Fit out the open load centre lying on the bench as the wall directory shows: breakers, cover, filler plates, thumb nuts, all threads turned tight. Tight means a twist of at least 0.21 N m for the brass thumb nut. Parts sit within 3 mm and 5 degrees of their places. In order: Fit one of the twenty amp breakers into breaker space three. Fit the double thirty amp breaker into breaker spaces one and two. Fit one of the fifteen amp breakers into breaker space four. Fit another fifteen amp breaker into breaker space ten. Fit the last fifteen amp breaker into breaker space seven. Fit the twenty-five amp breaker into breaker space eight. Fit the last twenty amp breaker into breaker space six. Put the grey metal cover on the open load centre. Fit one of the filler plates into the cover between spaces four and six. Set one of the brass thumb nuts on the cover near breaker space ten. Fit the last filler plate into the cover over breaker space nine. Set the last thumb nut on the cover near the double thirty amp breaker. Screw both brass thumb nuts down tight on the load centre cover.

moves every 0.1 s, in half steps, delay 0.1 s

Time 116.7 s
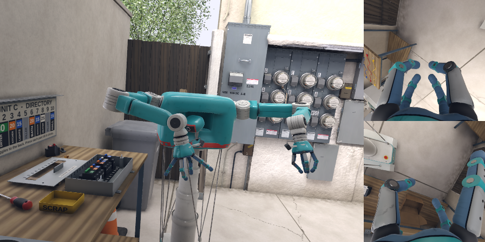C510 R512592481530595489464500407052t500467623i596500609m500533623r403500608e428526517 L642583498517590460409530530027t500521623i521500623m500480623r479500623e667527584

B444546496
B449544498
B457542501
B469541506
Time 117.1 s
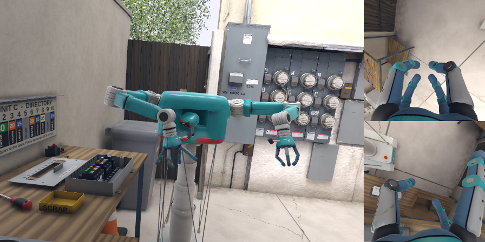C510 R501592508529595487458500409052t500467623i596500609m500533623r403500608e420526547 L631583515514590458412530536027t500521623i521500623m500480623r479500623e663527598

B483541511
B497540515
B507541509
B516540481
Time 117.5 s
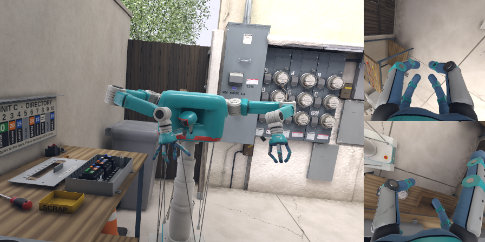C510 R502592515529595487460500408052t500467623i596500609m500533623r403500608e422526548 L633583525515590459411530534027t500521623i521500623m500480623r479500623e664527608

R496498498 L497498497 B522540441
L489494496 B526539420
L493496498 B529536410
R501498501 L500500497 B532534403
